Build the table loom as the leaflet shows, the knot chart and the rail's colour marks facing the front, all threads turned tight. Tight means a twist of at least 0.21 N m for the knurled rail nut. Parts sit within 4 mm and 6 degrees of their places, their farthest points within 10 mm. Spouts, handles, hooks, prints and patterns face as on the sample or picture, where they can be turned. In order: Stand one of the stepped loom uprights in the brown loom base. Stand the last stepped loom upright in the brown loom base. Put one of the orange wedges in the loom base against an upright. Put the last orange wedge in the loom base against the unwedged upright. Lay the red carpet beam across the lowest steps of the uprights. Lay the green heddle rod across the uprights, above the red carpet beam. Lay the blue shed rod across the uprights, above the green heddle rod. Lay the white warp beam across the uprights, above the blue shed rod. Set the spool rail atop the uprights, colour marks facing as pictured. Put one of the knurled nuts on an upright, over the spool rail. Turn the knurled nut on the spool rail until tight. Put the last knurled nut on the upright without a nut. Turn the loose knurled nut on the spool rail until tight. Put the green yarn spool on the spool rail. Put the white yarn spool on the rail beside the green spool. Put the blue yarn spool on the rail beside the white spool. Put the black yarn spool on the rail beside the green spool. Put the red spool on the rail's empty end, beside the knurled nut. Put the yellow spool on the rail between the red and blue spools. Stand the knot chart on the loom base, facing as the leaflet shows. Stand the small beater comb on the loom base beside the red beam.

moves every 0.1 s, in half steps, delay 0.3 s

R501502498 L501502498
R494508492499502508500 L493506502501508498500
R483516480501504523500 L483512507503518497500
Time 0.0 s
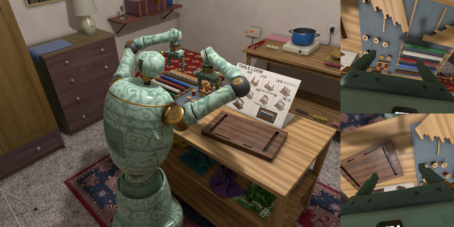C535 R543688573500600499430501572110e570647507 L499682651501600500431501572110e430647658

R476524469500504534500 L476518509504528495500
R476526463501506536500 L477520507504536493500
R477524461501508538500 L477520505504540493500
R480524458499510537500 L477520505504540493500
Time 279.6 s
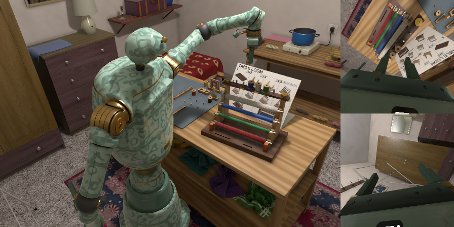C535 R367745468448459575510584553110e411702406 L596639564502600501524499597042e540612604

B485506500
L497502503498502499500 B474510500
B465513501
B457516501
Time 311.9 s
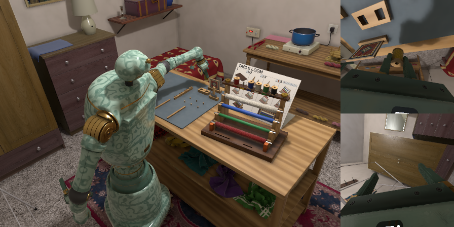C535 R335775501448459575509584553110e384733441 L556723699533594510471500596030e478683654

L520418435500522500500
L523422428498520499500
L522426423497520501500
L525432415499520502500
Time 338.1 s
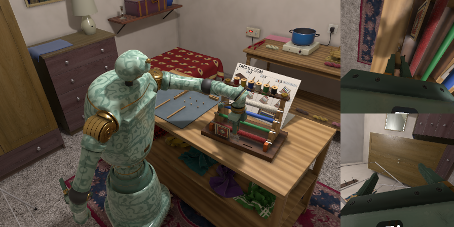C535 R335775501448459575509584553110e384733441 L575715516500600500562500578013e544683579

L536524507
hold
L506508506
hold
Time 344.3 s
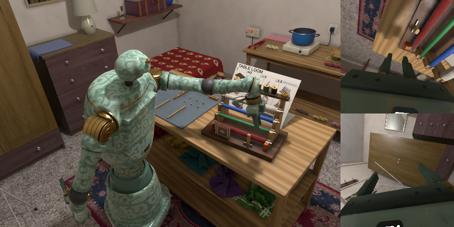C535 R335775501448459575510584553110e384733441 L595695499523596485548502588044e543673561

L500502500500500500540
L500502500500500500540
L500502500500500500520
hold
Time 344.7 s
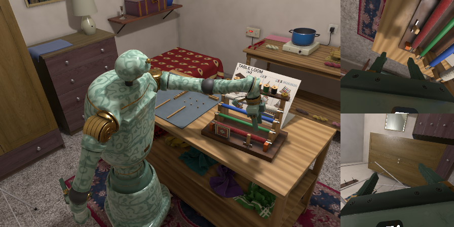C535 R335775501448459575510584553110e384733441 L595695499523596485548502588075e543673561

hold
hold
hold
hold
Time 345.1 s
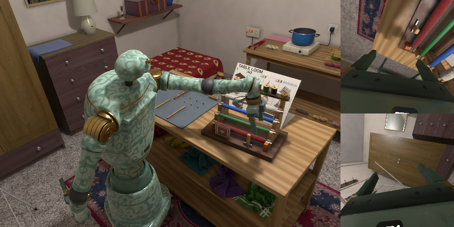C535 R335775501448459575510584553110e384733441 L595695499523596485548502588110e543673561

hold
hold
hold
hold
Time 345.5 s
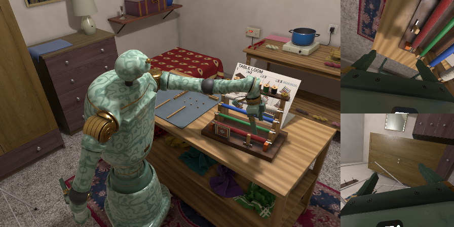C535 R335775501448459575510584553110e384733441 L595695499523596485548502588110e543673561

hold
hold
hold
hold
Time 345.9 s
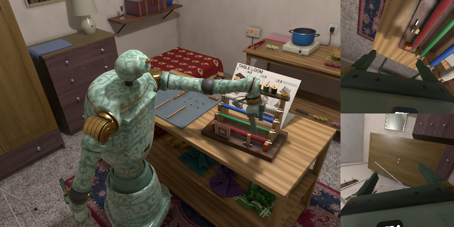C535 R335775501448459575510584553110e384733441 L595695499523596485548502588110e543673561

done
